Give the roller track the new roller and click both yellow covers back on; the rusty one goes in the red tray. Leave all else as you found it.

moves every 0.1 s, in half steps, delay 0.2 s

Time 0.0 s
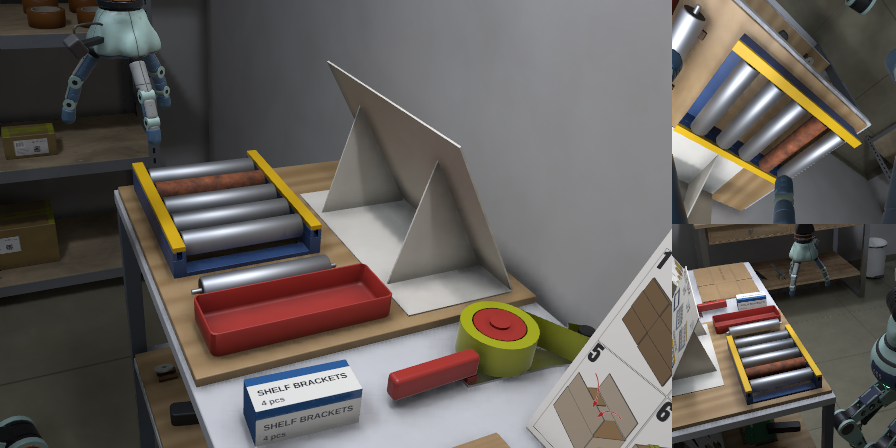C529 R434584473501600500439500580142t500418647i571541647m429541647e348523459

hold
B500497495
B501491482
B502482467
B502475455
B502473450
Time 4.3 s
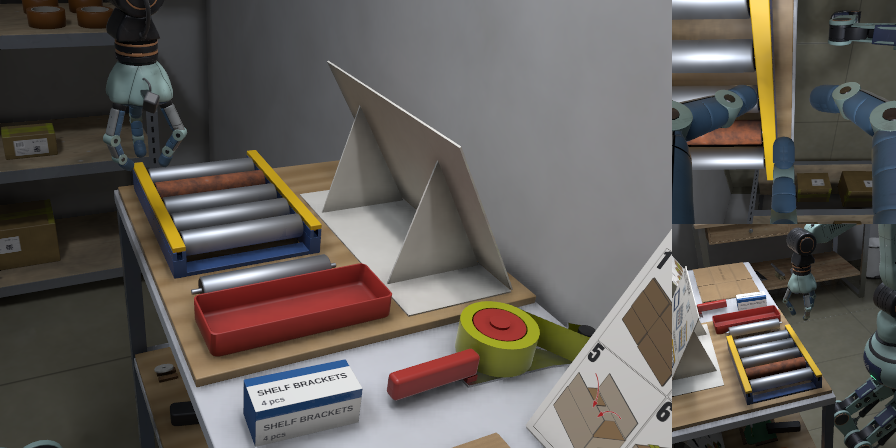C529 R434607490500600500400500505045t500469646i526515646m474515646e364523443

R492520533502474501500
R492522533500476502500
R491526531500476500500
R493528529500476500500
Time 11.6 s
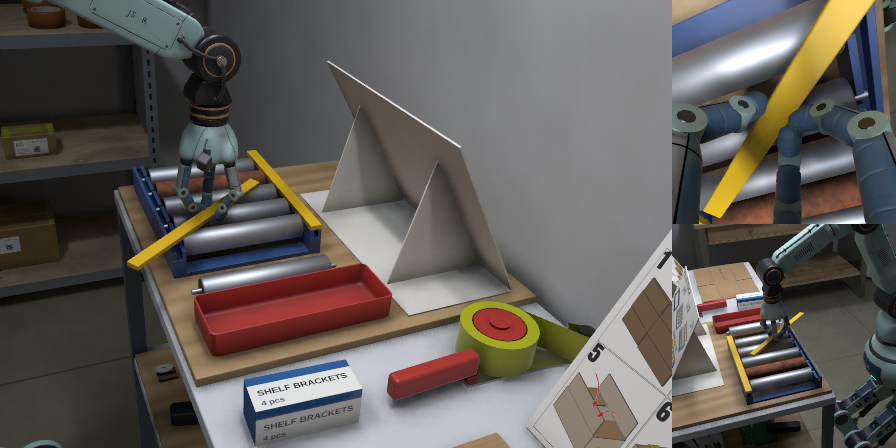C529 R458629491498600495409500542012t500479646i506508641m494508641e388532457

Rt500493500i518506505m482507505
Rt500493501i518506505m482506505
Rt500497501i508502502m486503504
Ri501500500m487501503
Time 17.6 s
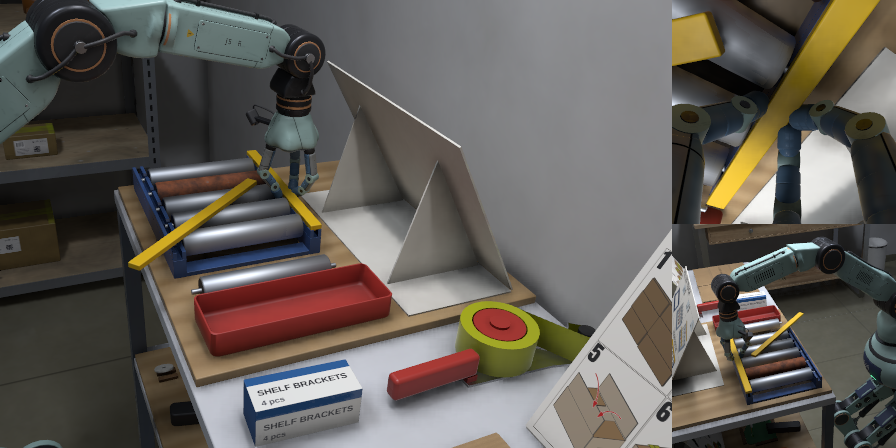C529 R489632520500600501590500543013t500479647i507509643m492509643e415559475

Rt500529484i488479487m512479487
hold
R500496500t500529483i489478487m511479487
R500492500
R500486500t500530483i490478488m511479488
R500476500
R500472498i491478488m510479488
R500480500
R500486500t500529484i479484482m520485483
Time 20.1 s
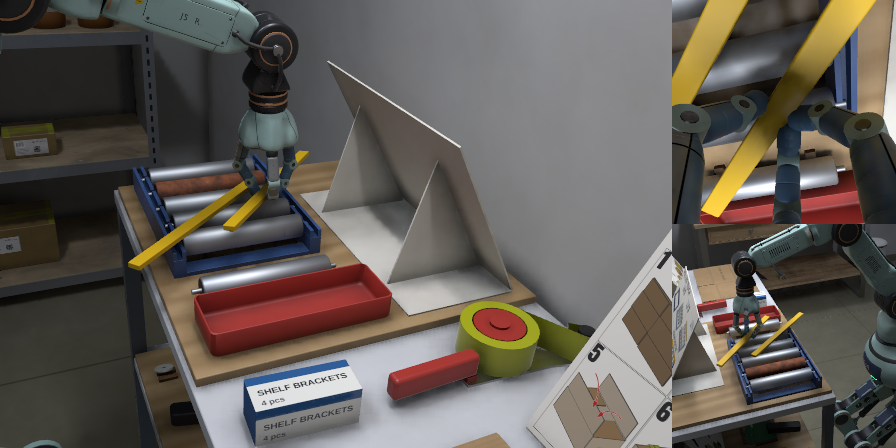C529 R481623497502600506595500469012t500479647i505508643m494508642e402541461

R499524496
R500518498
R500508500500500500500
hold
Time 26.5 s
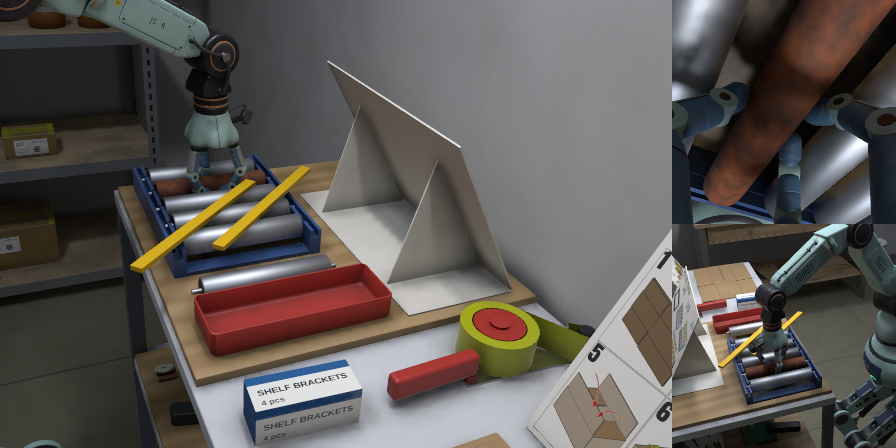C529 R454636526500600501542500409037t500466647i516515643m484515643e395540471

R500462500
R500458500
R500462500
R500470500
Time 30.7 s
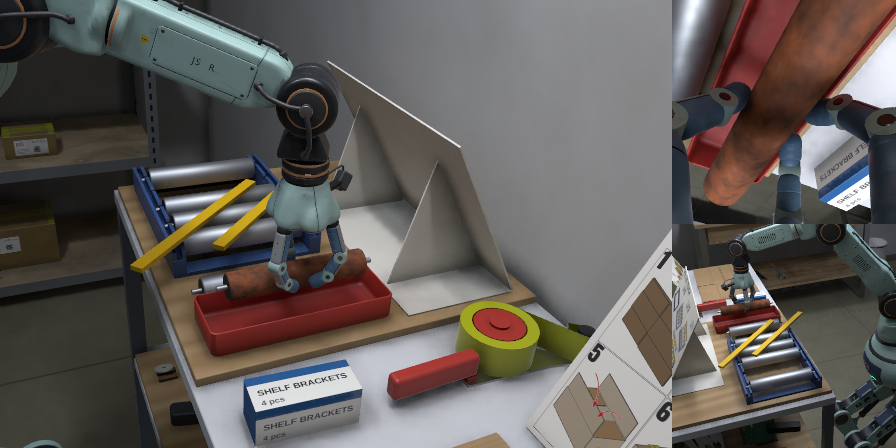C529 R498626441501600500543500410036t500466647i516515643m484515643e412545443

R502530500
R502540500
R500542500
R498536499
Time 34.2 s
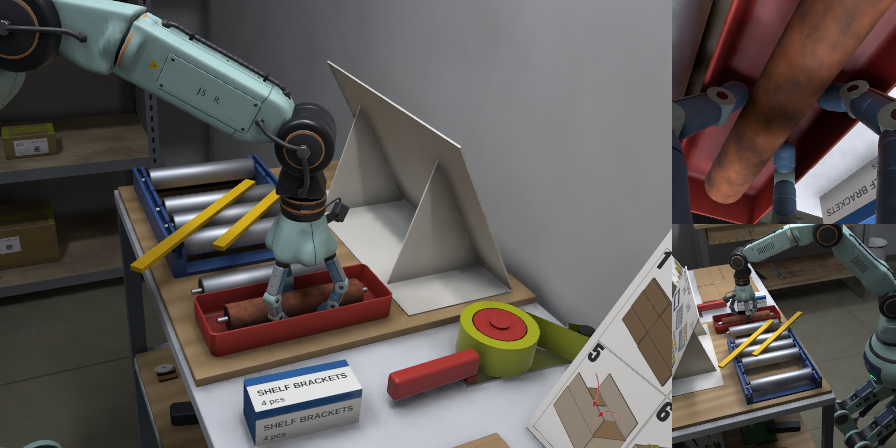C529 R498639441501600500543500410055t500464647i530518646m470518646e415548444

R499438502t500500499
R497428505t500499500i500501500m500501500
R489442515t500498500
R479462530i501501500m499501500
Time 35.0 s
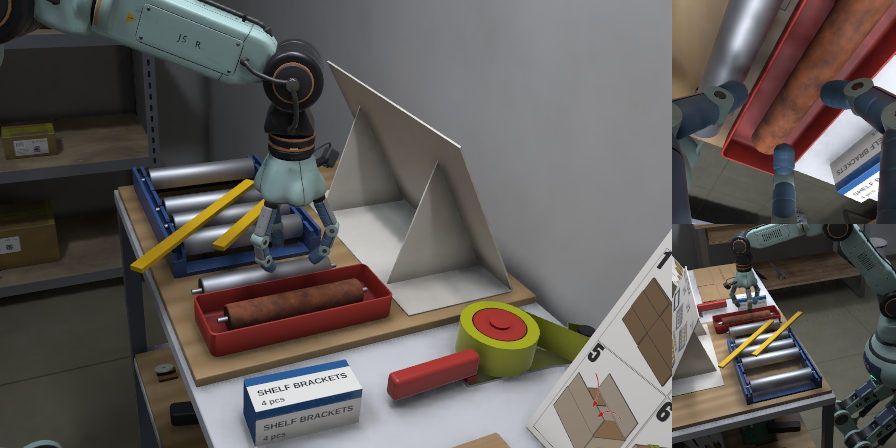C529 R490621452501600500543499409059t500463646i533519646m467519646e405540447

R485530522
R494536510
R499524502
hold
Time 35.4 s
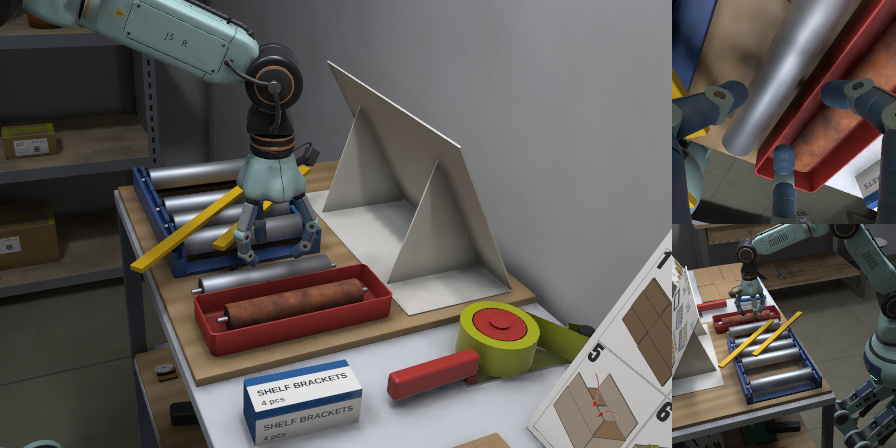C529 R486626458501600500542499409059t500463646i533519646m467519646e402539449

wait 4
R502500500
hold
hold
hold
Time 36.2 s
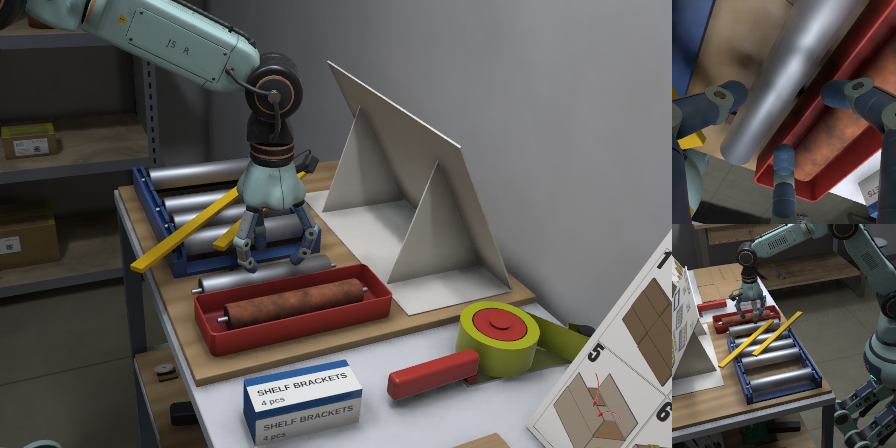C529 R486628458501600500543500409059t500463646i533519646m467519646e403539449

R500516500
R500534500
R498542500
R498540500
R500532498
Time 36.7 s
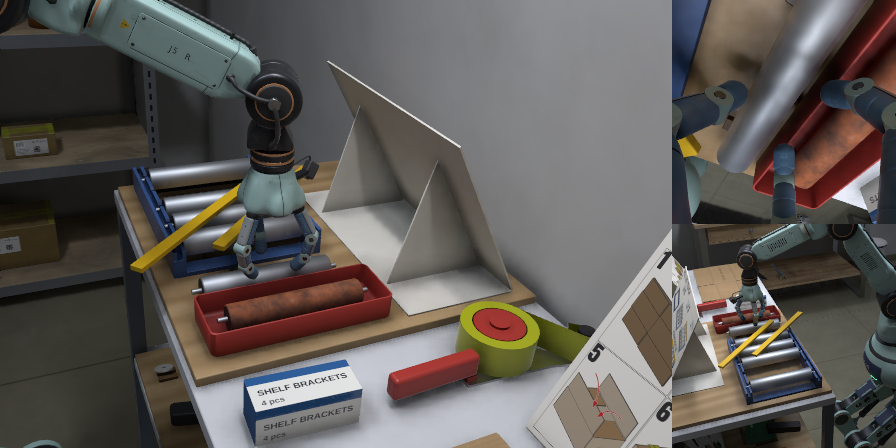C529 R486633458501600500543500409059t500463646i533519646m467519646e405540449

R500524498
R500516500
R500506500i500501501
hold
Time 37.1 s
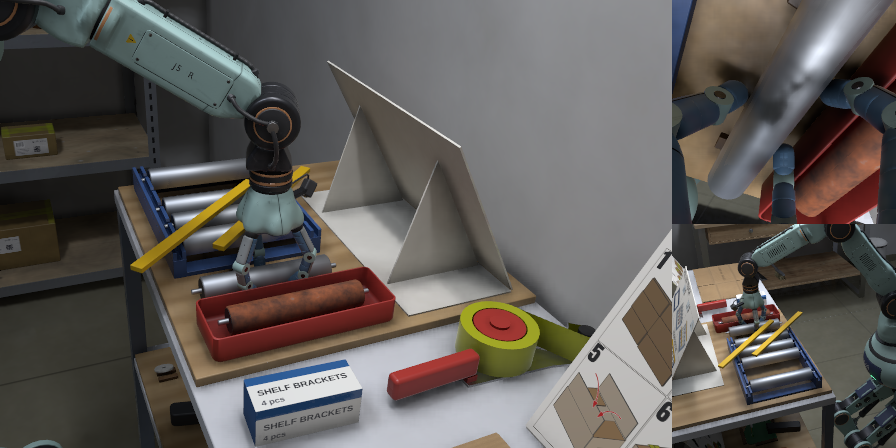C529 R486639458501600500543499410059t500463646i533519646m467519646e406541450

Rt500505500i495498500m505497500
Rt500504500i497499500m502499500
Rt500505499i493496498m507496498
Rt500510497i486491495m514492495
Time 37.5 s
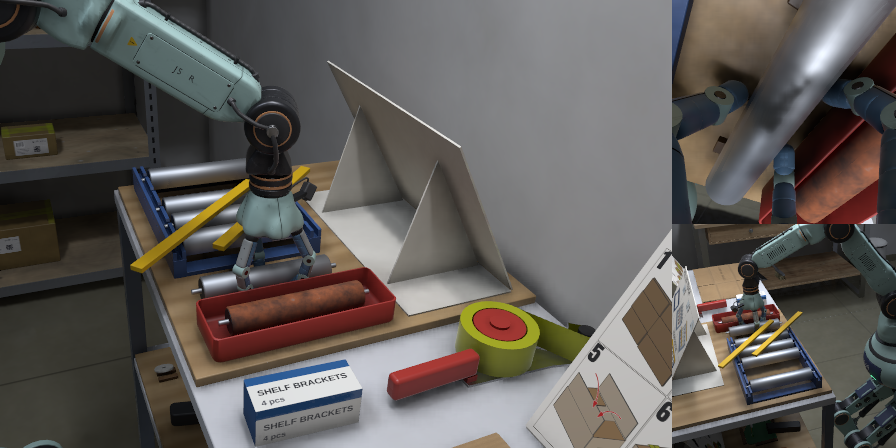C529 R486639458501600500543500410058t500464646i532519647m468519646e406541450

Rt500516495i479487492m520487492
Ri483488493m517488493
Rt500519494i485488493m514488494
Ri489489494
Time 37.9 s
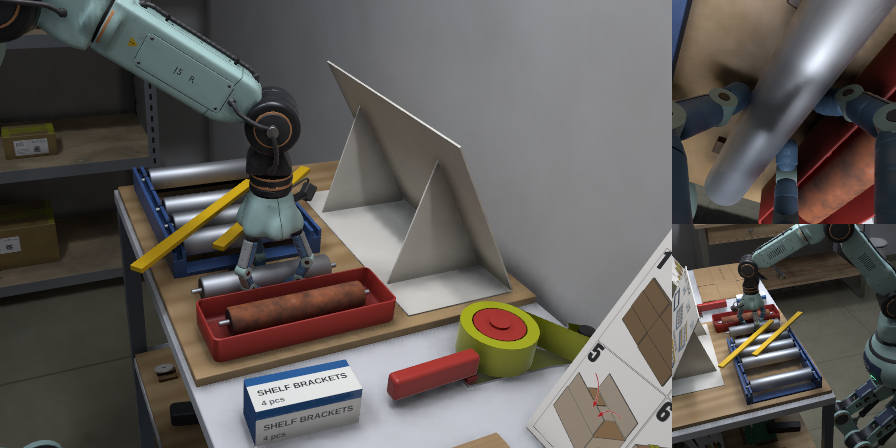C529 R486640458501600500543500410041t500466646i520516644m480516644e406542450

hold
hold
hold
hold
hold
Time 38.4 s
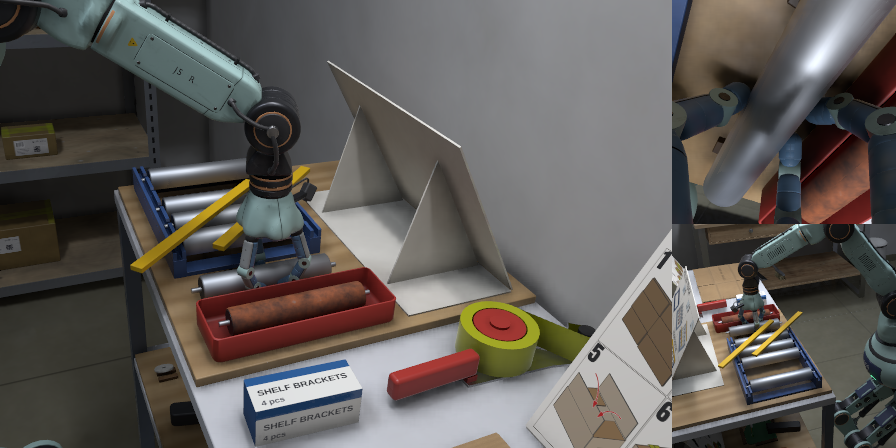C529 R486640458501600500543500410037t500466646i516515643m484515643e406542450

hold
R500482500
R500468500
R500460500
R500456500
R500460500
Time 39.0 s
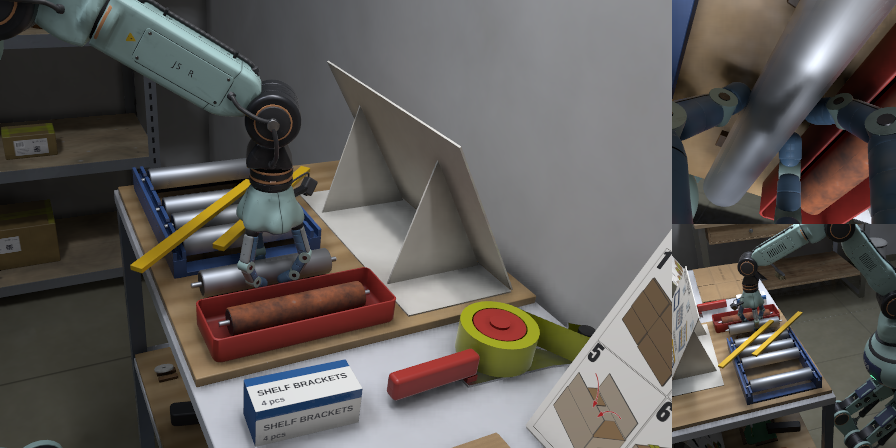C529 R486635458501600500543500410037t500466646i516515643m484515643e405540449

R500466500
R500480500
hold
hold
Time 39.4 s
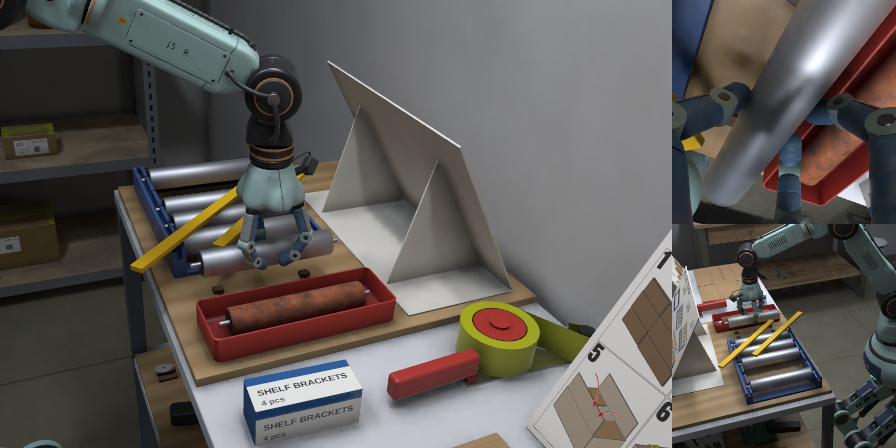C529 R486628458501600500543500410037t500466646i516515643m484515643e403539449

hold
hold
hold
R500500500
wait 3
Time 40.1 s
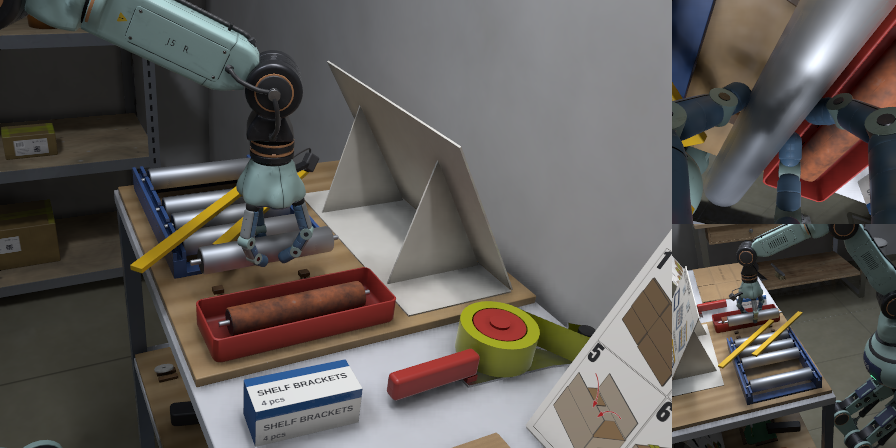C529 R486627458501600500543500409037t500466646i516515643m484515643e403539449

R499478502
R497460505
R490460517
R483470533500498502500
R473482558
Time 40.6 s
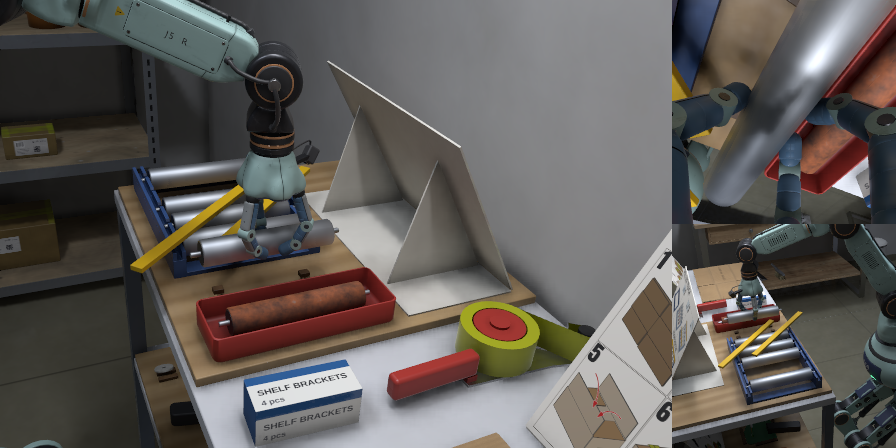C529 R486623458501600500543499409037t500466646i516515643m484515643e402538449

R463492577
R456498587
R454498590
R456498589
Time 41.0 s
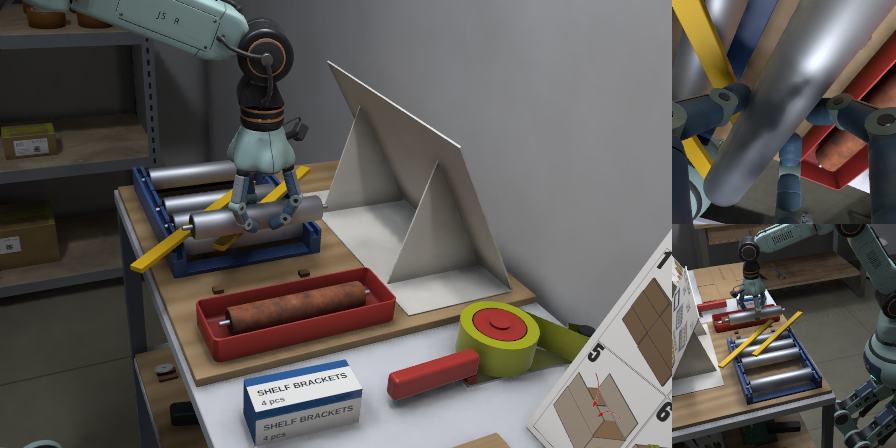C529 R480619470500600500543500410037t500466646i516515643m484515643e397536452

R458498589
R458498589
R456498589
R456498587
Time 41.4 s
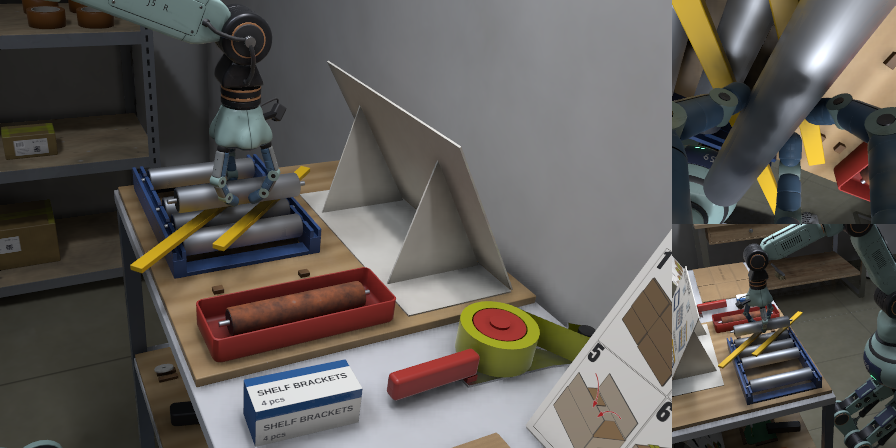C529 R470619490500600500543499410036t500466646i516515643m484515643e393535457

R456498589
R458498587
R460500582
R469510565
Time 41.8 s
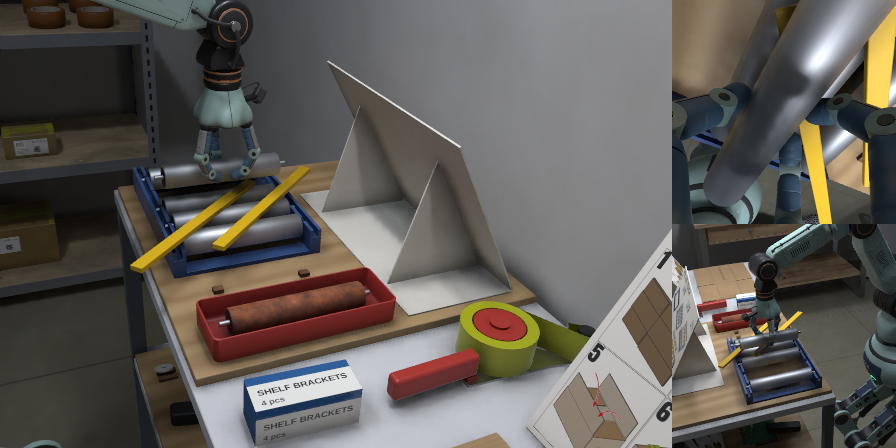C529 R461619510500600500543499410036t500466646i516515643m484515643e391535462

R478520545
R489532521
R496536507
R498522500
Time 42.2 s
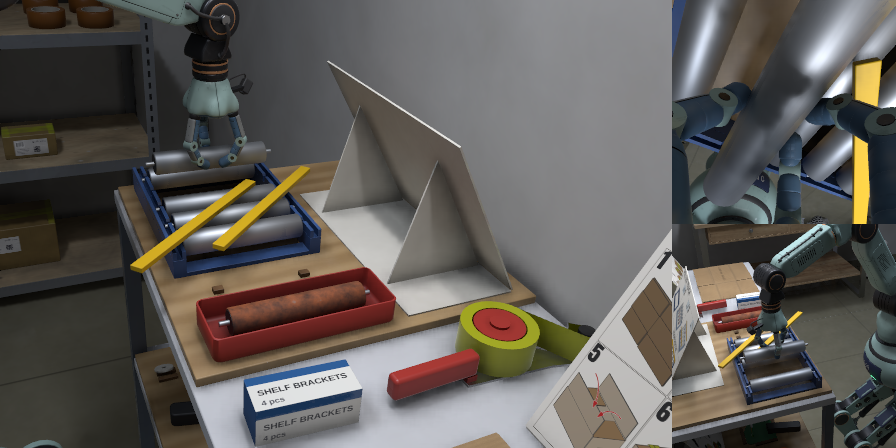C529 R454622525500600500543500410036t500466646i516515643m484515643e391537468

hold
hold
hold
R504508501
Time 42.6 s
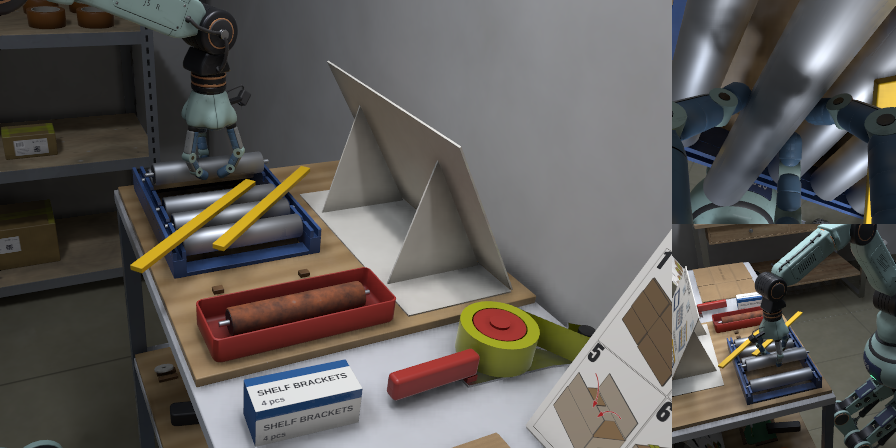C529 R453627526500600500543500410036t500466646i516515643m484515643e392538469

R505520503500502500500
R502524501
R500522500
R500516500
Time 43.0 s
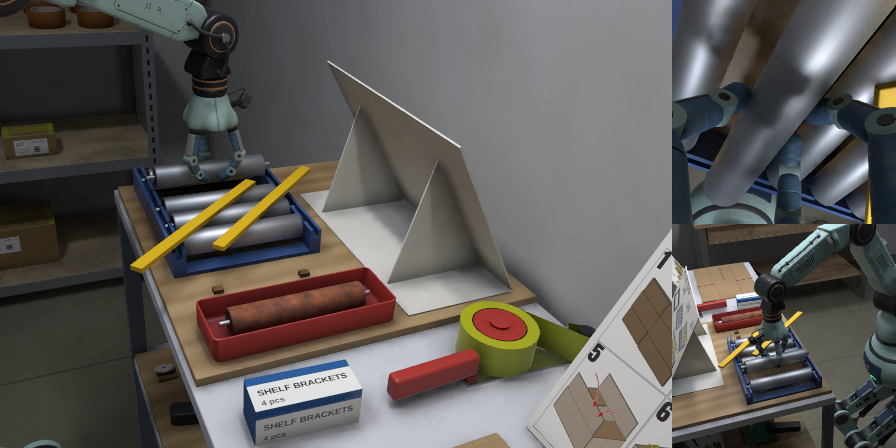C529 R454629526500600500543500410036t500466646i516515643m484515643e393539470

R500514500
R500512500
R500512498
R500512498
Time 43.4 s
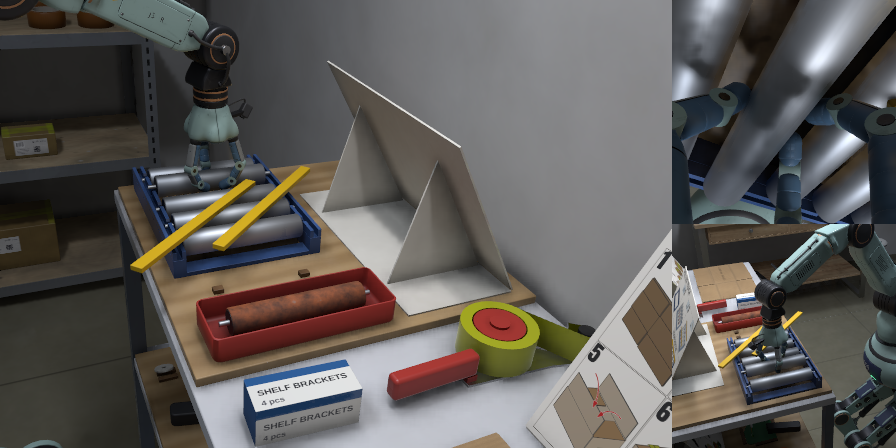C529 R454634526500600500542500409036t500466646i516515643m484515643e394540471

R500512500
hold
hold
R500502500t500514496i494493497m506493497
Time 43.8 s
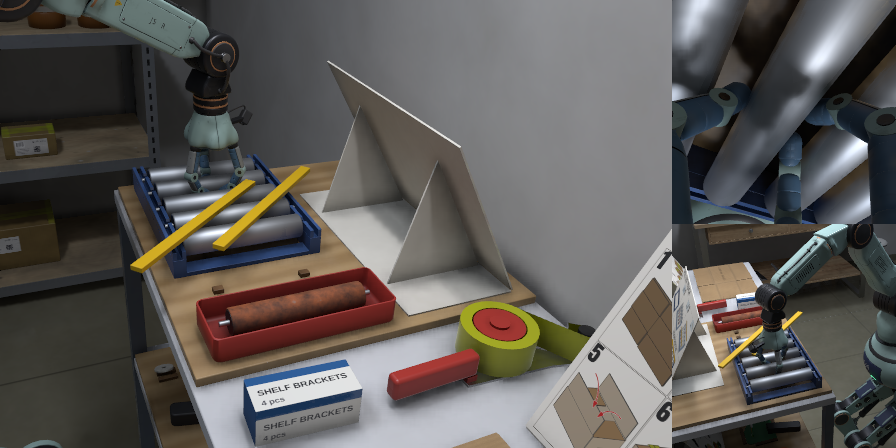C529 R454637526500600500542500409036t500466646i516515643m484515643e395540471

R500500500t500505499i498497499m502497499
R500498500t500499500i501500500m499500500
R500496500t500497500i503501500m497501500
R500496502t500496499i505502500m495502500
R500494502
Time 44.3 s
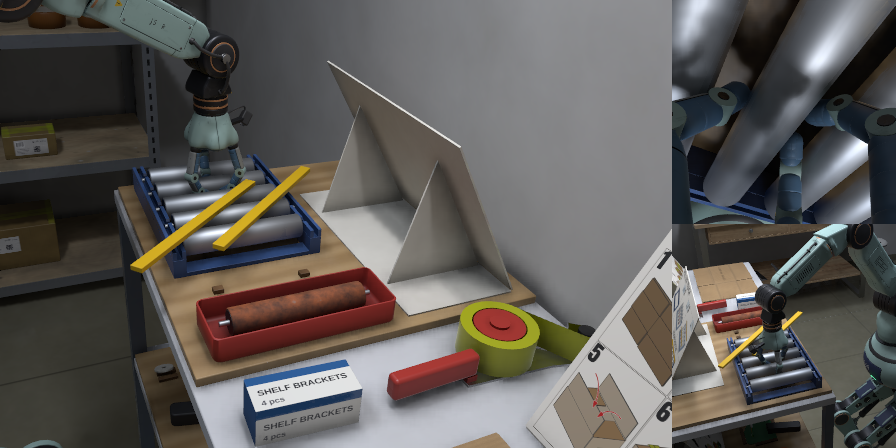C529 R454636526500600500542500409039t500463647i516516643m484516643e395540471

Rt500498500
Rt500502501i506502502m494502502
Ri509501503m491501503
Rt500502500i509501503m491501503
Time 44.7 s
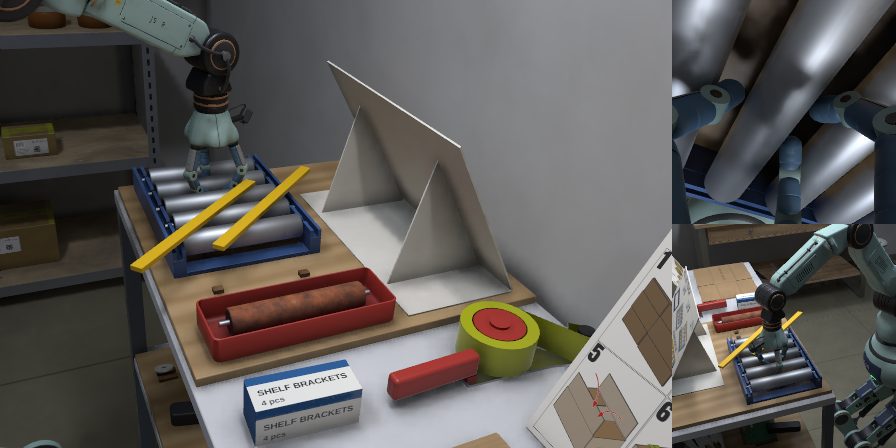C529 R454635526500600500542500409047t500460646i520518643m480518643e395540471

R500496500i507500502m493500502
R500476500
R501454498t500505500i498497500m503497500
R506442492500498500500
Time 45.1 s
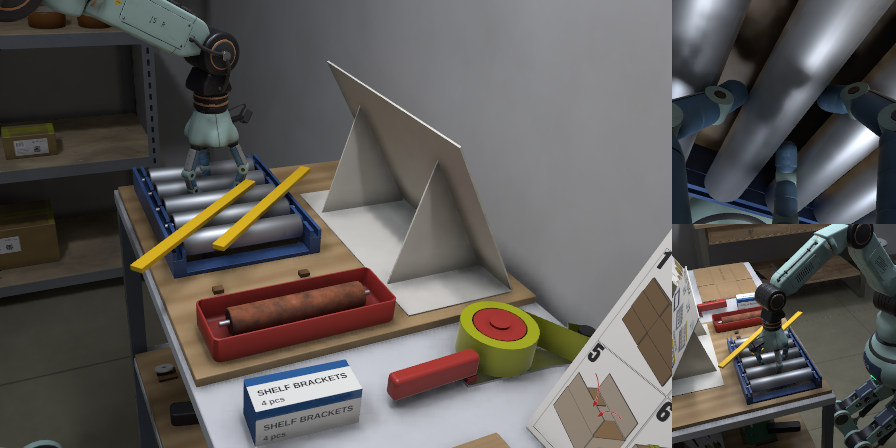C529 R454635526500600500542500409056t500462647i529519646m470519646e395540471

R515438484500492500500t500505500
R530460464500476500500i497498499m503498499
R548484443500458500500t500508498i490494497m509494497
R563496429500446500500t500503499i497498499m503497499
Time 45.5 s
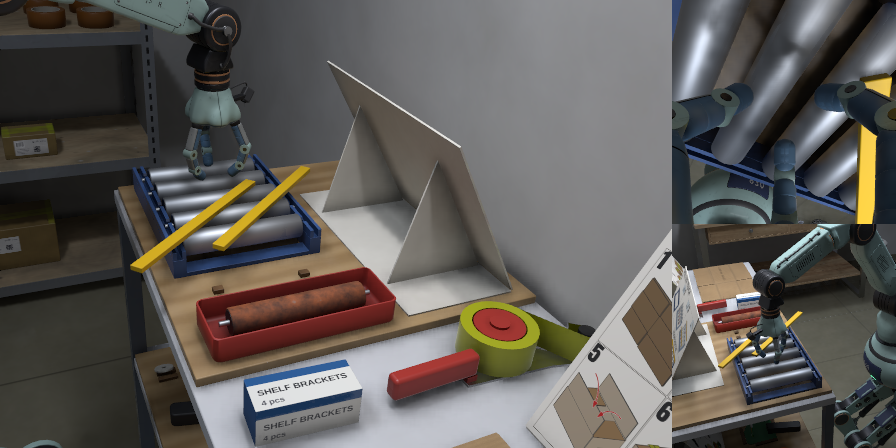C529 R455623524500600500545500411049t500467647i528516646m473516646e392538468

R569500421500440500500t500499500i502501501m498501501
R570504417500436500500
R567504420500438498500
R554504435500456498500
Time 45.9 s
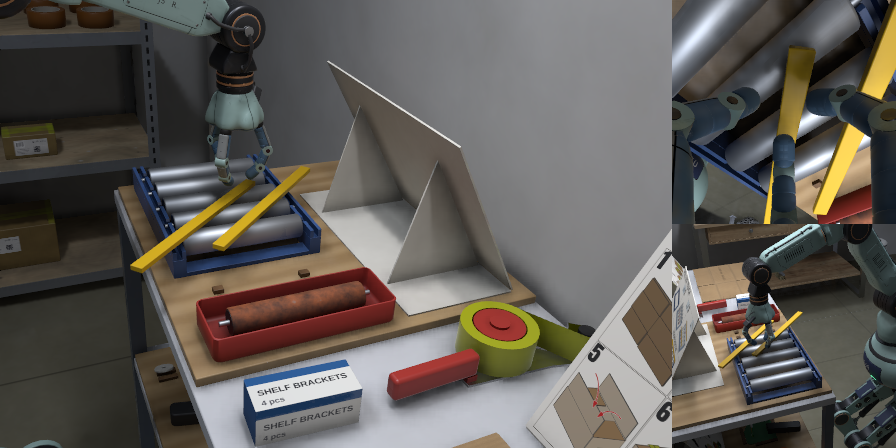C529 R468621509500600501575501434039t500471646i524514645m477513645e396538464

R537502456500474498500
R518500479
R506500492
hold
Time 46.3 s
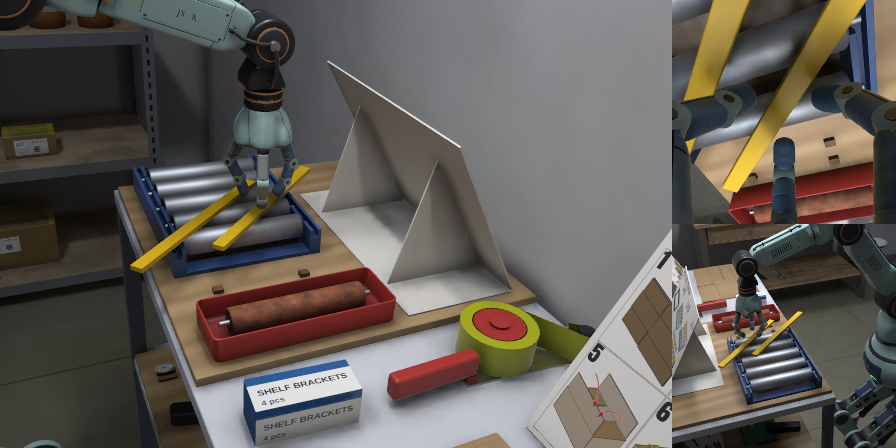C529 R480622494500600501593500464045t500469646i527515646m474515646e402541460

hold
R499514502498498500500
R497526503
R498528500
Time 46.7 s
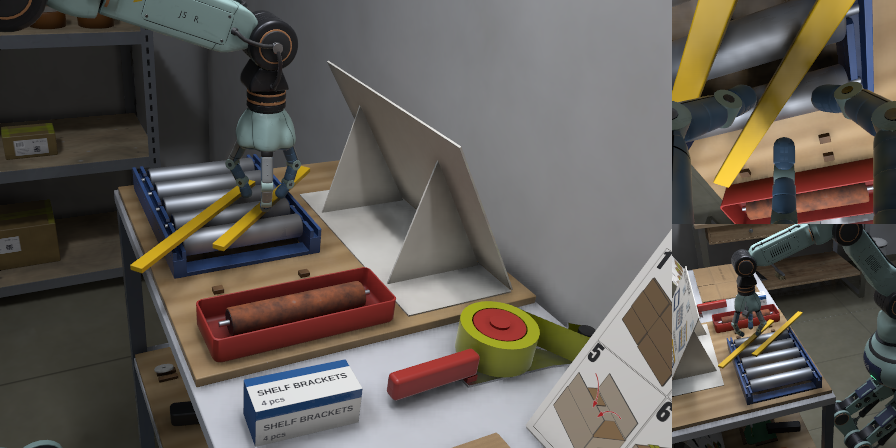C529 R480622494501600501593500464045t500469646i527515646m474515646e402541460

R498522500
R500512500
hold
R500502500
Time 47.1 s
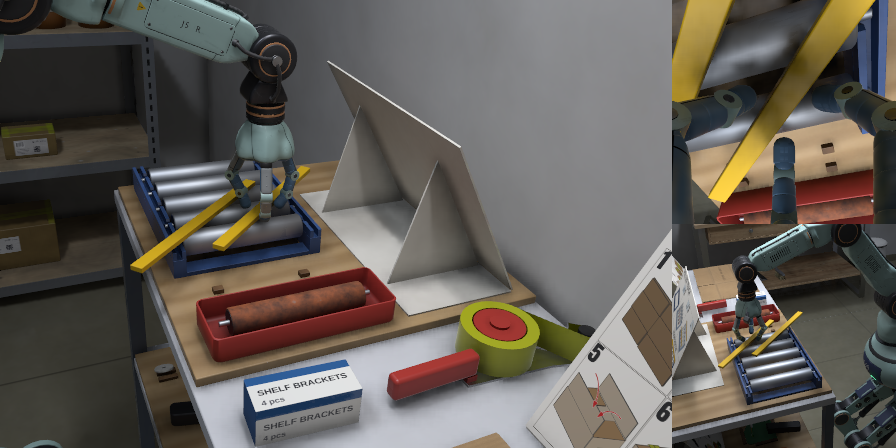C529 R480628494500600500594500465045t500469646i527515646m474515646e403542461

Rt500511500i491494500m510494500
hold
Rt500511500i490494500m510494500
Rt500501500i497499499m503498499
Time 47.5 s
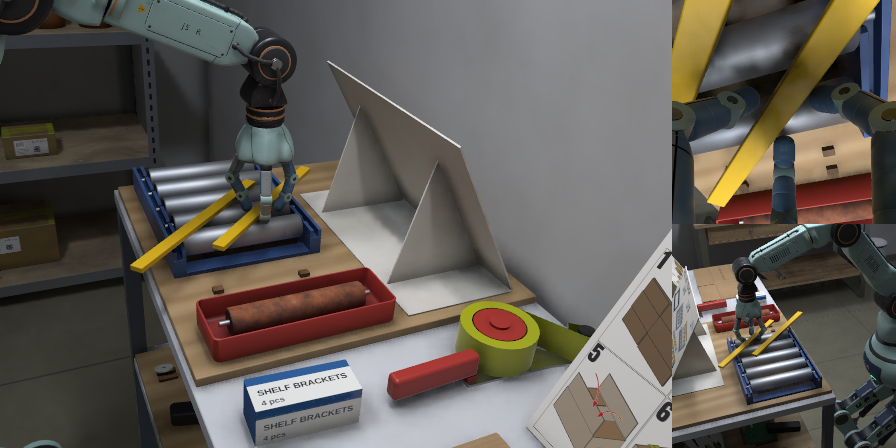C529 R480628494500600500594500465035t500475646i523513647m478513647e403542461

Rt500502498i497498497m503498497
Rt500505497i495496497m505496497
Rt500507498i496496499
hold
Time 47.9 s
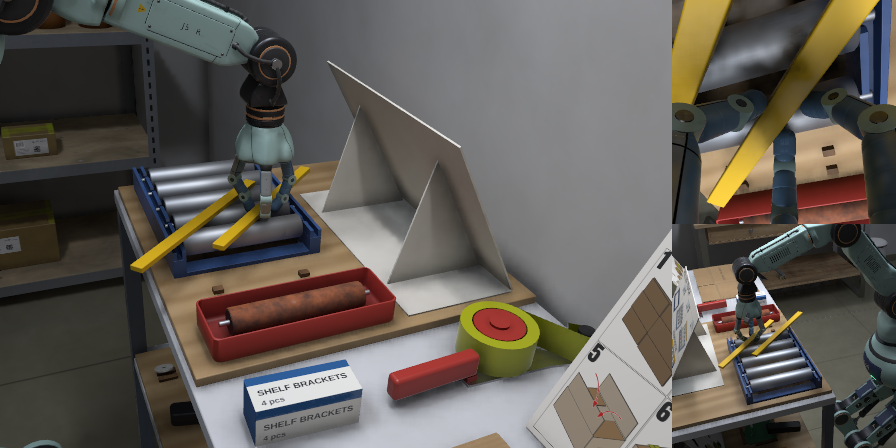C529 R480628494500600500594500465026t500478646i518511645m483511646e403542461

hold
Ri495497498m505496498
hold
R500494500
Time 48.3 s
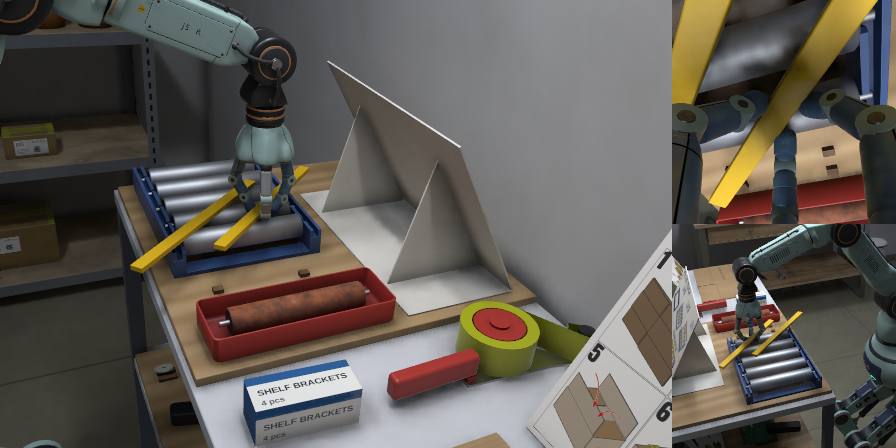C529 R480628494500600500594500465025t500479647i517511646m483511646e403542461

R500482500
R500476500
R500474500i498496499m503496499
R500480500
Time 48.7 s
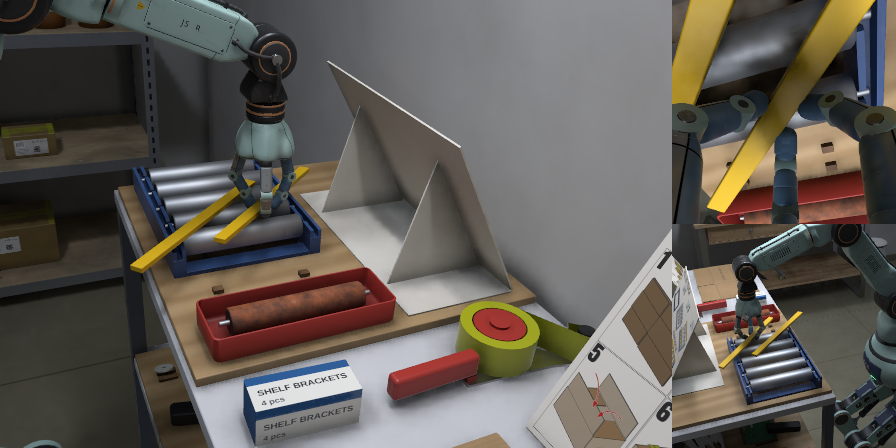C529 R480625494500600500594500465024t500479647i516511646m484511646e402541461

hold
hold
hold
R504494509500496500500
R509492520500488500500
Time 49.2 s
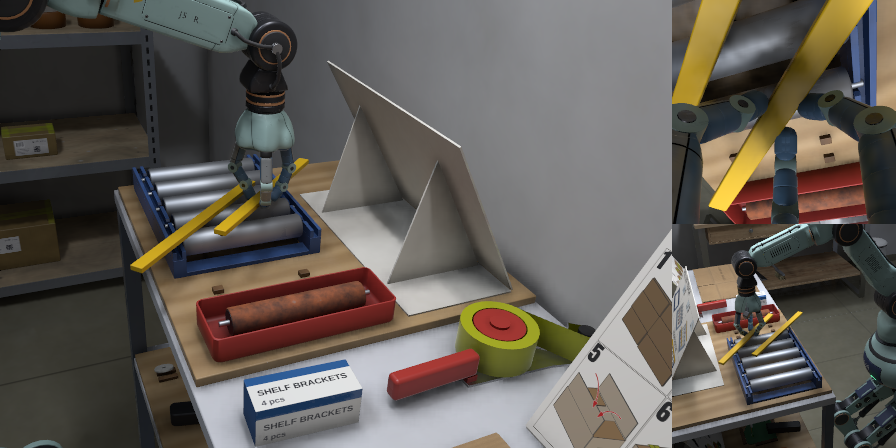C529 R480623494500600500594500465024t500478647i516511646m484511646e402541460

R513494538502470500500
R518498549502454501500
R519500553502446501500m503495498
R520502555502444501500
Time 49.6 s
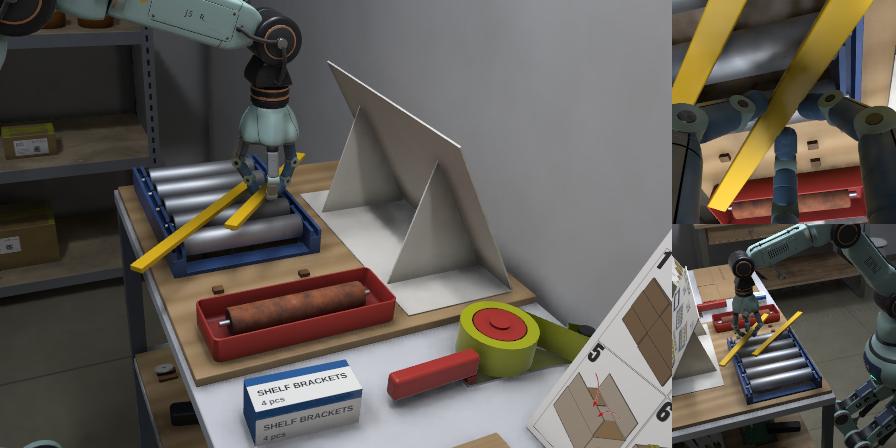C529 R482621500500600500598500480024t500478647i516510646m484511646e406545464

R520502555502444501500
R520502555502446501500
R518508549502458501500
R515518544502470501500
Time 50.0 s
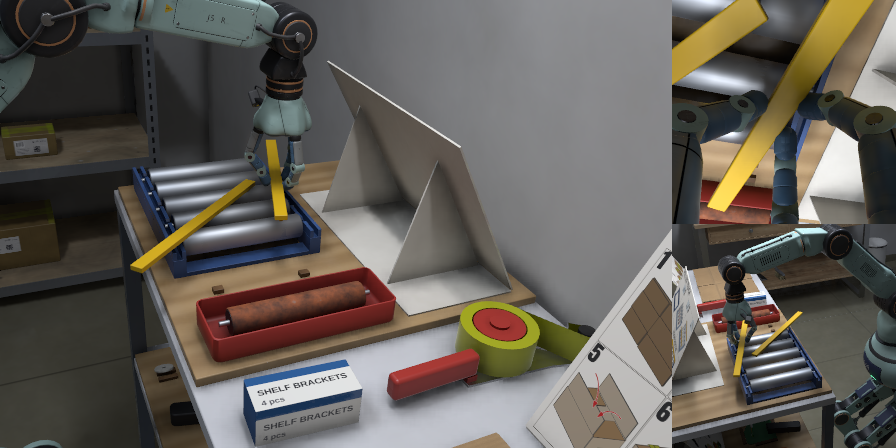C529 R486622511499600501598501518024t500478647i516510646m484511646e411551469

R509530529502484500500
R503536512
R500522502500500500500
Ri499496499
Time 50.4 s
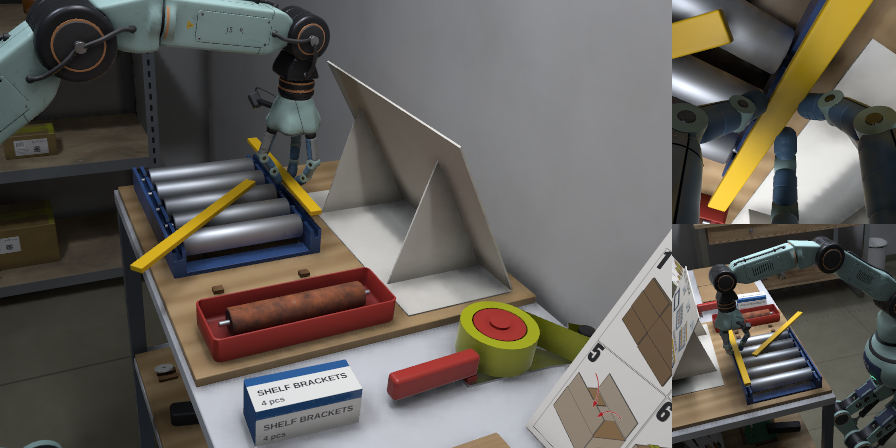C529 R489627520497600502591502541024t500478647i516510646m484510646e416560475

hold
R500500500
hold
R500506500500500502500m502495499
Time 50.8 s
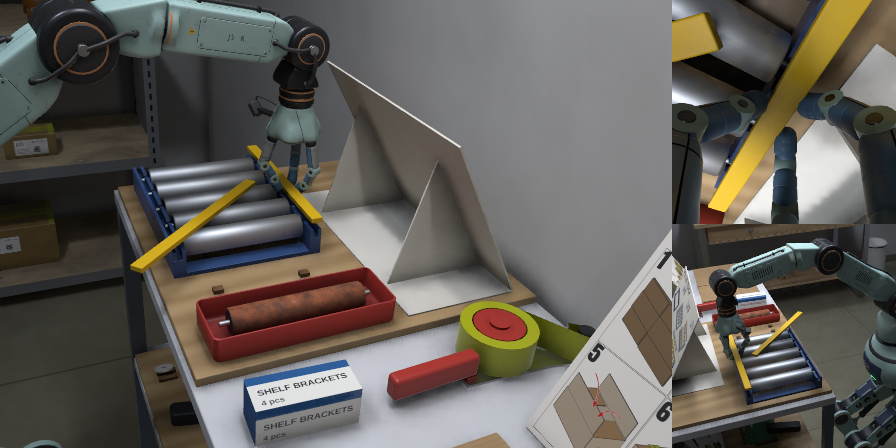C529 R489628520497600502591502541024t500478647i516510646m484510646e416560475

R498510500499500504500
R500514500
R500514500
R500508500
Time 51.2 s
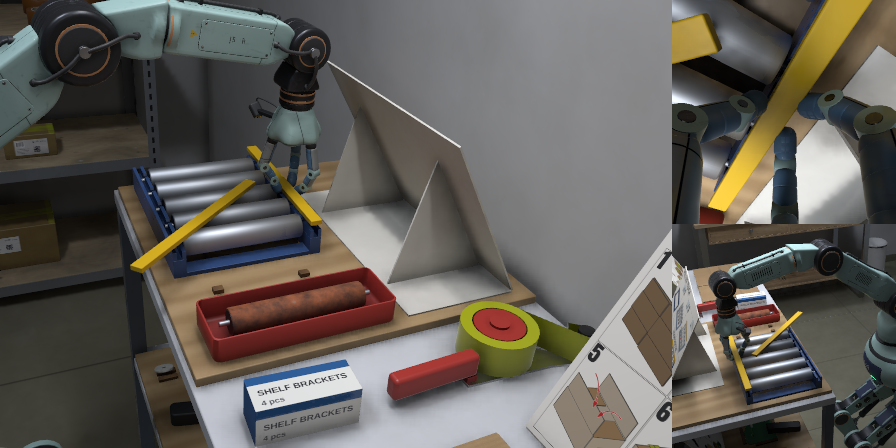C529 R489630520496600501591503541024t500478647i516510646m484510646e417561475

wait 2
Rt500503499i500498499m501497499
Rt500501500i500500501m501500500
Rt500498500i502501500m498501500
Rt500496500i504502500m496502500
Rt500494500i507503500m492503500
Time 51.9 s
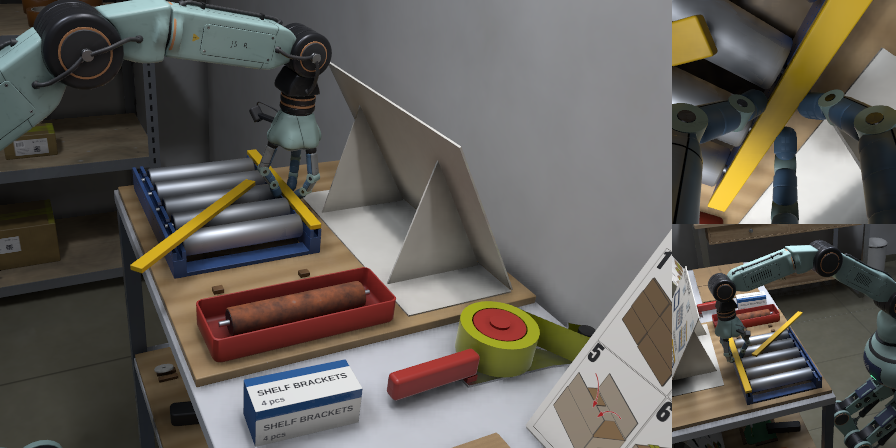C529 R489631520495600501591504541025t500477647i517511647m484511646e417562476

Rt500495499
Rt500498499
hold
Rt500501500
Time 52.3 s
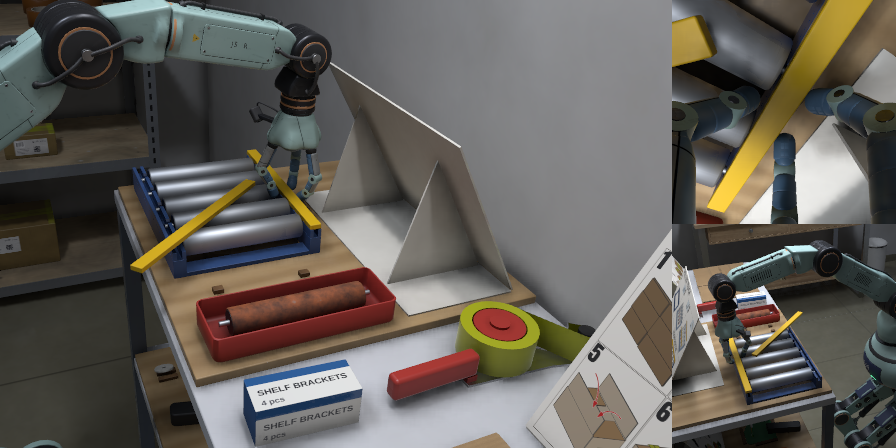C529 R489632520495600501591504541039t500471646i523514647m476514647e417562476

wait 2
R500492500
R500482500
R497480503500498498500
R495484503499498494500t500505500i496497500m504497500
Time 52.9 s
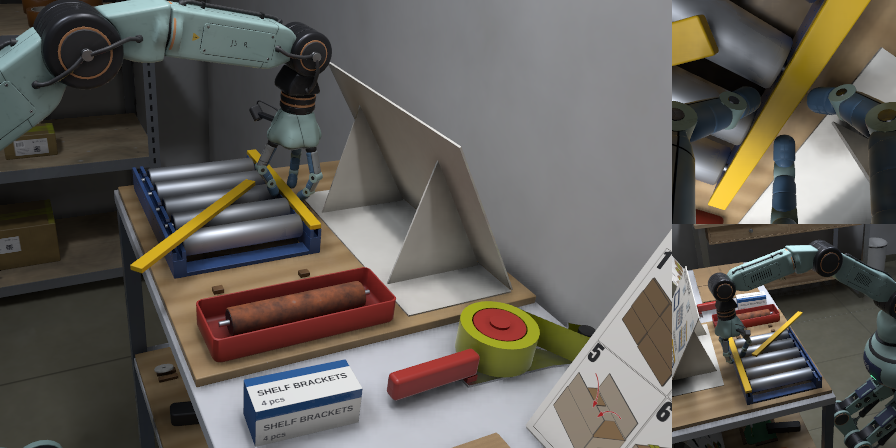C529 R489630520495600501591504541039t500472646i523514647m476514647e417562476

R495492503500498492500
R497496503501498494500t500505500i496497500m504497500
R497498503t500505500i495497500m504497500
R497500503t500505500i495498500m504498500
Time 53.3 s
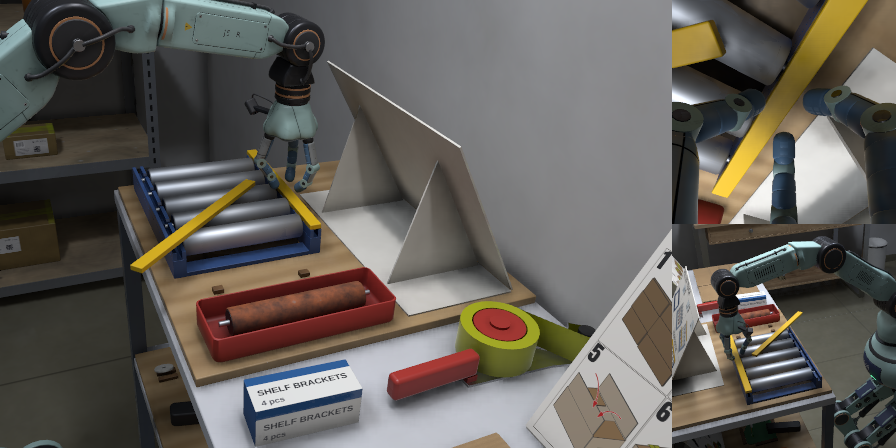C529 R488627521500600501590500543030t500477646i520511647m480512647e414558475

Rt500505500i495498500m505498500
R499500502t500505500i495497500m505498500
Rt500505500i495497500m505497500
R498502500t500505500i495497500m505497500
